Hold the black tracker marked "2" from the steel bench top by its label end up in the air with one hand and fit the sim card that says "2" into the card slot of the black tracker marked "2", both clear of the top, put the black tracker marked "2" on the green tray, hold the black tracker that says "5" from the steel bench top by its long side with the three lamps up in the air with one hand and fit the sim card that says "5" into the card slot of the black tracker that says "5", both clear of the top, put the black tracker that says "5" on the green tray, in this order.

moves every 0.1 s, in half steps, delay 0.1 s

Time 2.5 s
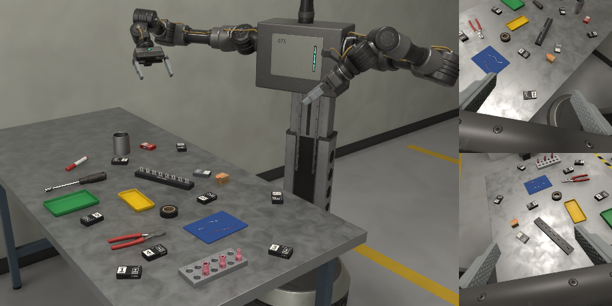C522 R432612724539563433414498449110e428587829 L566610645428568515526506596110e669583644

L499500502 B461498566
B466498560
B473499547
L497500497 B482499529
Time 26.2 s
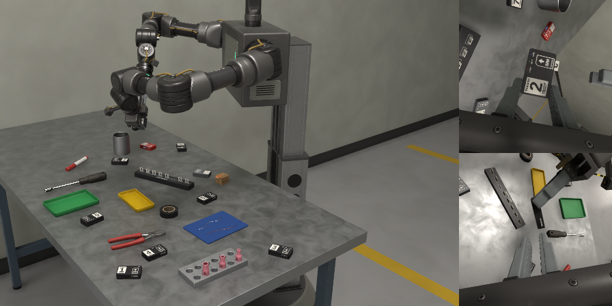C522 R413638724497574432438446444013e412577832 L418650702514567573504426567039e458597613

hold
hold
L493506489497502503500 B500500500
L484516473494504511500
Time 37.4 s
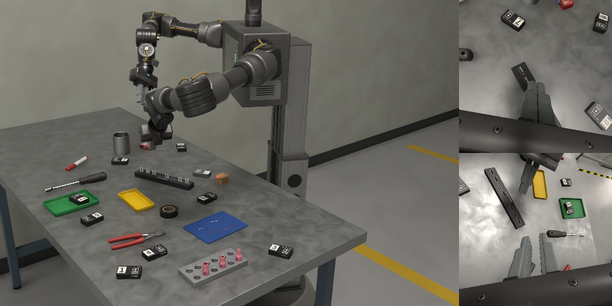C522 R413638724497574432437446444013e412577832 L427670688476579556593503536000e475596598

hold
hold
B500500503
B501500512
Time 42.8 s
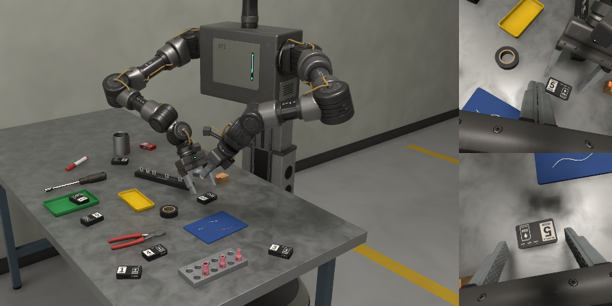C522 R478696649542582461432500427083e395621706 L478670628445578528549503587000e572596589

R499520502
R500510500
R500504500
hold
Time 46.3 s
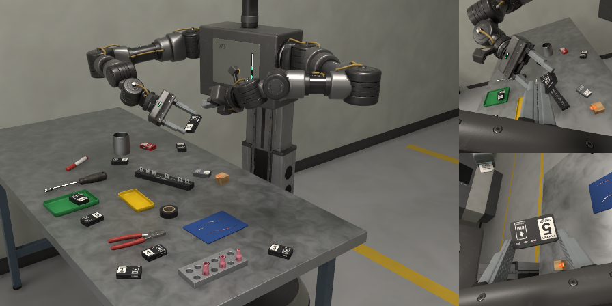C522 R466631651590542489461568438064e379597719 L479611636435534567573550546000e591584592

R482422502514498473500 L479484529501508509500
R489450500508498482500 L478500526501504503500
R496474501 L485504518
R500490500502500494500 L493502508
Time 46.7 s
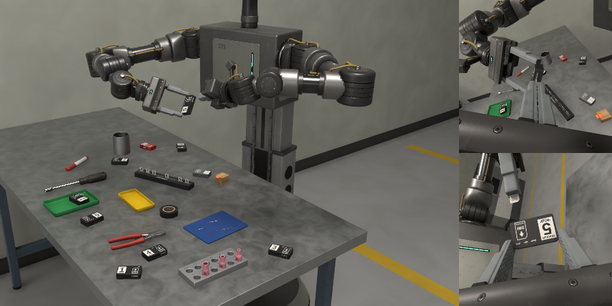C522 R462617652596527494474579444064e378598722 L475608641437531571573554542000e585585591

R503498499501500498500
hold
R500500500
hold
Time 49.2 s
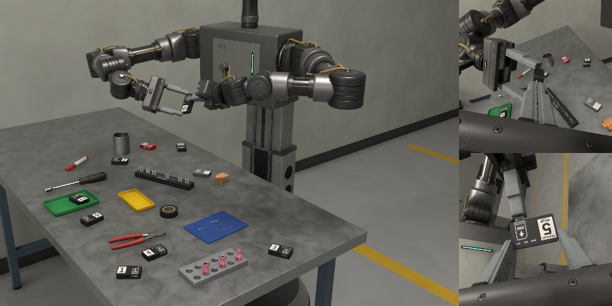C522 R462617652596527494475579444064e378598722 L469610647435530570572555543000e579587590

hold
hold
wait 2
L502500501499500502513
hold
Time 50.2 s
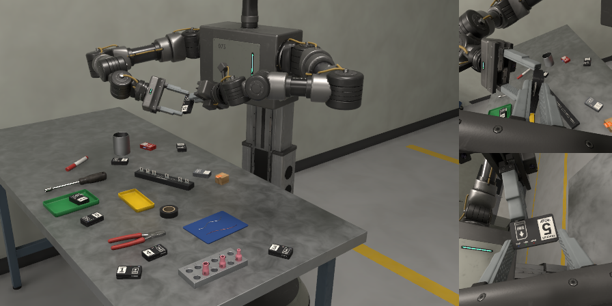C522 R462617651596527494474579444064e378598722 L469611648436530570572556542013e578587589

L519494483
L520496486
L515498493
L510504501
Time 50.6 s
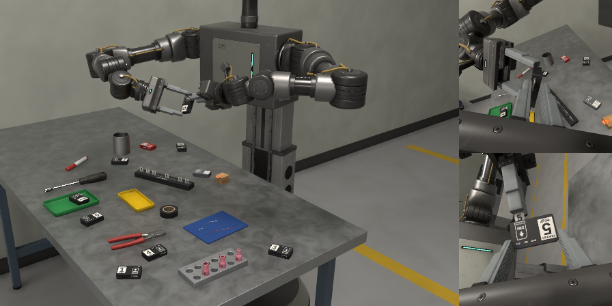C522 R463617651596527494474579444064e378598722 L472610646436530570572556542013e582586590

L507506505
L502506507
L497504508
L493506514
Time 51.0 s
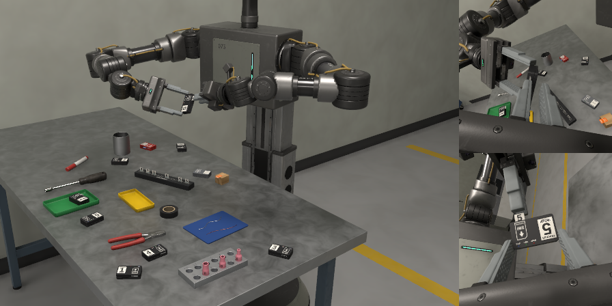C522 R462617651596527494474579444064e378598722 L473611646436530570572556542013e583587590

L488506517
L488506515
hold
L499500504
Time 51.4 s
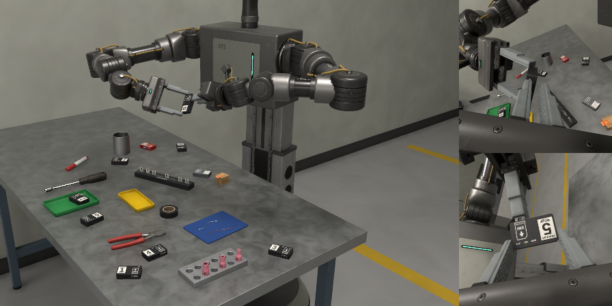C522 R462617652596527494475579444064e378598722 L471612648435530570572556542013e581588590

L502500501
L502500501
hold
L499500502501500498500
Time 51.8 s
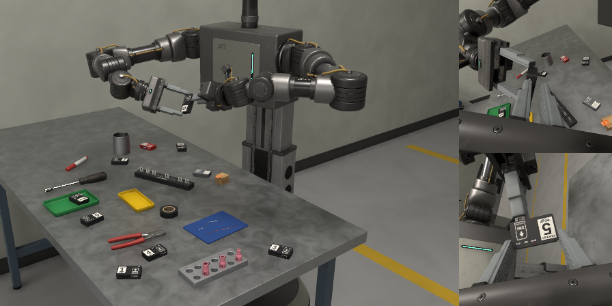C522 R462617652596527494475579444064e378598722 L471612648435530570572556542013e581587590

hold
hold
hold
R499500502 L505498498
R495502507 L510496491
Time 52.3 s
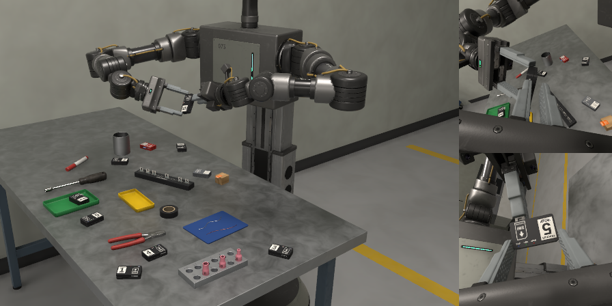C522 R462617652596527494475579444064e378598722 L472612648436530570572555542013e581587590

R487506514 L520490479
R481510519 L528486469
R469518515502506505500 L530490462501496498500
R462526506503512510500 L527496459503490497540e545492509
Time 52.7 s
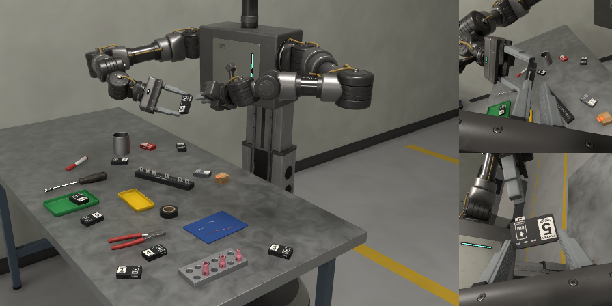C522 R459619654596528493473579445064e376599726 L476610643435531570572555543013e588586591

R449538495505522515500 L518508455505480491540e543494511
R439546485506528519500 L510518453508472488540
R433552481507532522500 L504526453510468484540
R429552478509534524500e487482531 L502528452510466484540
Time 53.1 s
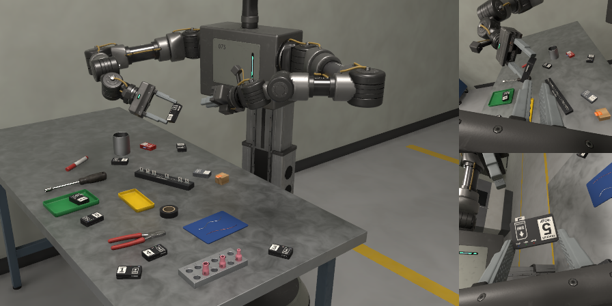C522 R447627652589539478455577454064e373597733 L479612633427532560567547557013e596586594

R429554478509534524500 L504530453508466484540
R431552478509534522500 L504530451508466484540
R431552478509534522500 L504530451510466484531
R429552479509534524500 L504530451510466484500
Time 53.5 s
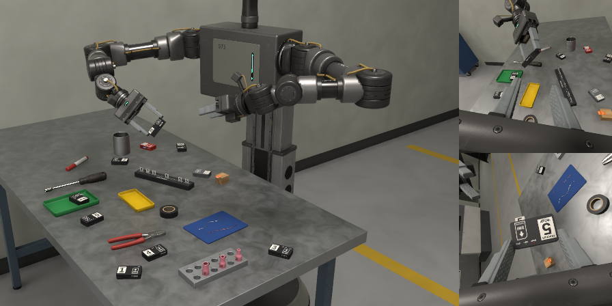C522 R434638647575554462435571472064e371596738 L480618624418537544557536574057e601587595

R426552481509534524500 L506530451510466484500
R428552481507534523500 L506530451510466484500
R428552481507534523500 L506530451510464484500
R428552481509534524500 L506530451508466484500
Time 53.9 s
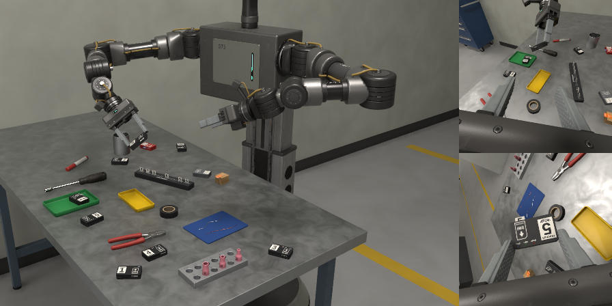C522 R421647644558565451422561489064e371595740 L481624615415543530543526586059e603588597

R426552483509534522500 L506530451508466484500
R426552483509534522500 L507530449510466484500
R426552483509534524500 L506530451510464484500
R426550483509536524500 L508530452510464482500e493490495
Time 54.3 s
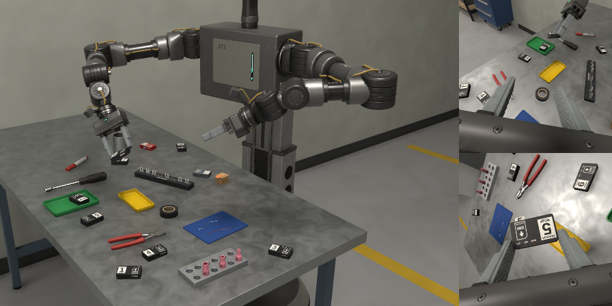C522 R405659640532577444413547515064e371597739 L482630604415552510521515597059e604588597

R427548483507534523500 L508530452508466484500e487486494
R427548485507534523500 L509530450508466484500
R426550487509534524500 L508530452508466484500
R426550487509534524500 L510532453510466482500
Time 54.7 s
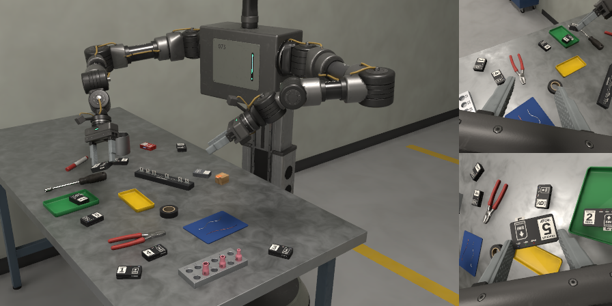C522 R390668637506582444413532537064e372599735 L484636595421561495499508600059e601586596

R429550486509534522500 L510530453510466484500
R427550485509534522500 L511530451510464484500
R427546485509534524500 L512530453508466484500
R428546488509534524500 L512530453508466482500
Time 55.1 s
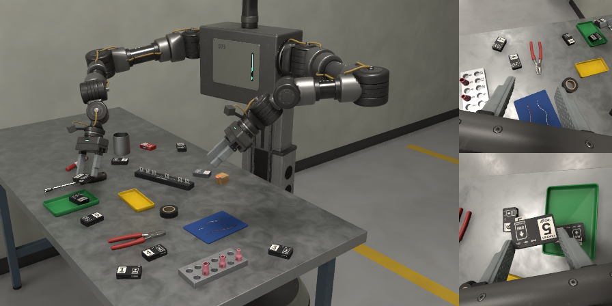C522 R377677634484585449419518555064e375601729 L486642587429569483480503598059e598585594

R430546488507534523500e527514448 L511530455508466484500
R434544490507532522500e532518445 L510528459507468486500
R449532493505524517500 L509522469506476487500
R468522495504516512500 L507512479505484491500
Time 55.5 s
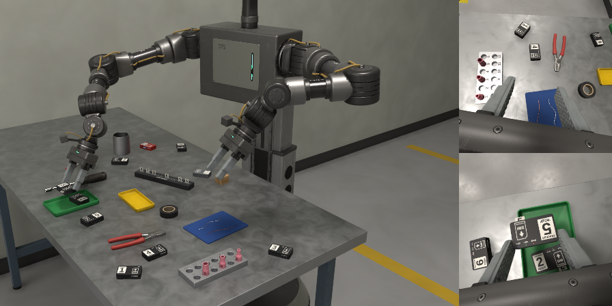C522 R363686632460583461432502574064e382605717 L488648577443577473458500591059e589583592

R485510499502508507500 L505506491
hold
hold
hold
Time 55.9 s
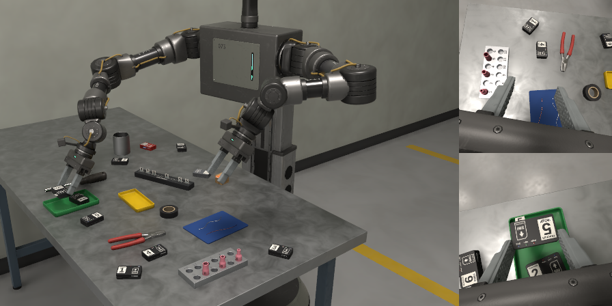C522 R361687632456582463435500576064e383606715 L489649576445579472455500589059e588583591

hold
hold
R498510499
R497522501
R496540501
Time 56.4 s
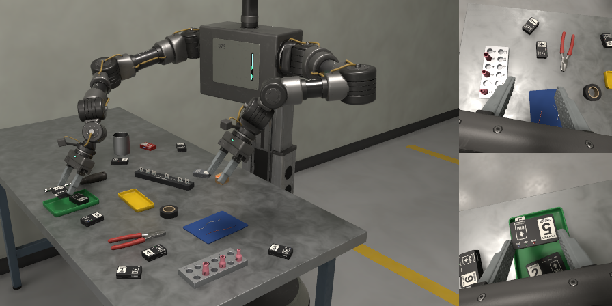C522 R360689632456582463435500576064e383608715 L489649576445579472455500589059e588583591

R496550501
R497550501
R499540502
R499524502
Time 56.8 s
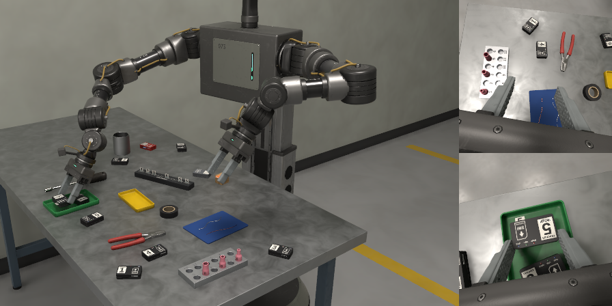C522 R360698632456582463435500576064e386613714 L489649576445579472455500589059e588583591

R500512500500500500510
R500504500500500500508
hold
L498500499
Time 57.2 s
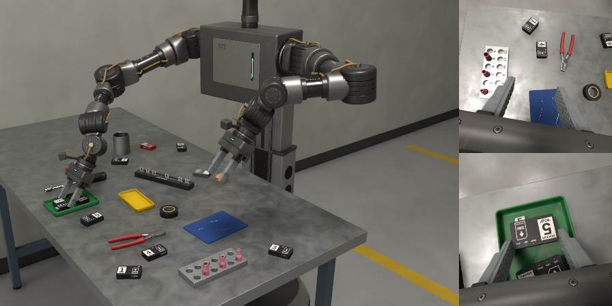C522 R360700632456582463435500576074e386614714 L489649576445579472455500589059e588583591

hold
hold
hold
hold
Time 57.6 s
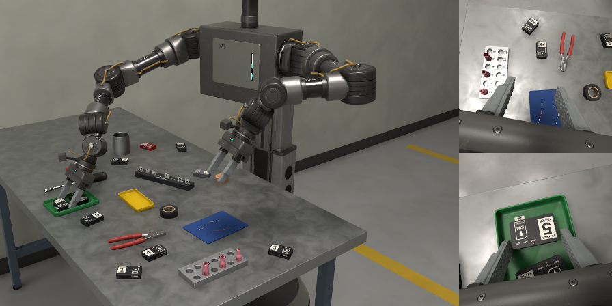C522 R360700632456582463435500576072e386614714 L489649576445579472455500589059e588583591

R500492500
R500482500
R499464502
R501450503
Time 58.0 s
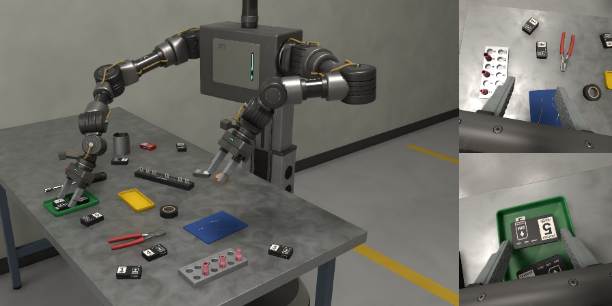C522 R360698632456582463435500576072e385612714 L489649576445579472455500589059e588583591

R506434506
R510426514500500500518
R516420522
R521424526
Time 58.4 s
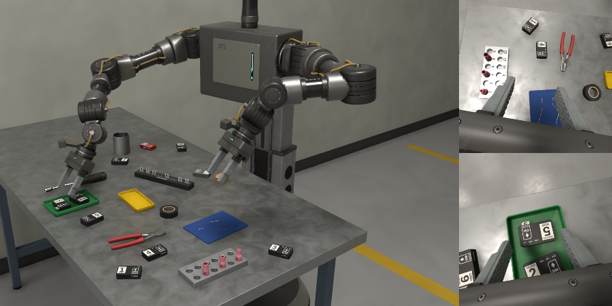C522 R361685634456582462435500576078e381605718 L489649576445579472455500589059e588583591

R517440523
R511460517
R506482508
hold
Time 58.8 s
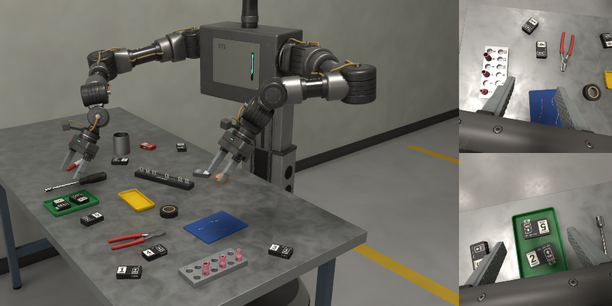C522 R364674638456582462435500576090e378600721 L489649576445579472455500589059e588583591

hold
hold
hold
R502498501
hold
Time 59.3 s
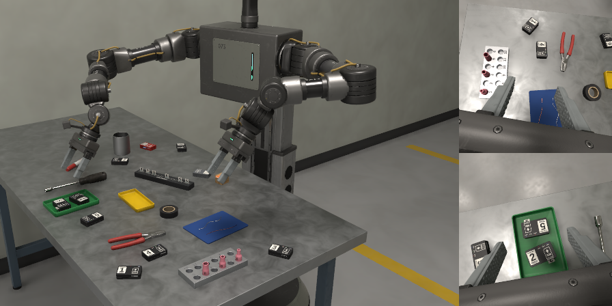C522 R364674638456582463435500576090e378600721 L489649576445579472455500589059e588583591

hold
hold
hold
hold
